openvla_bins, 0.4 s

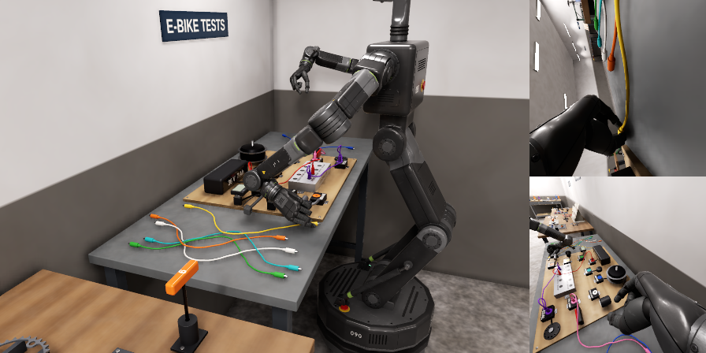R 184 -411 1951, 25 95 -21, -92 16 -36, 10, tips 15 29 124, 15 65 126, 7 43 74, -10 40 66, -21 39 59. L 145 146 1275, 82 47 32, -17 -32 93, 1, tips 15 -35 124, 16 -58 125, 6 -45 64, -10 -41 57, -22 -41 51. Base. Camera 1421, -2 -94 -35

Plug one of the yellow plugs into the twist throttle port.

128 128 128 128 128 128 27 128 128 128 128 128 128 128 128 128 128 128 128 128 128 128 128 128 128 128 128 128 10 127 139 132 126 116 132 128 129 129 128 129 129 128 128 129 128 128 128
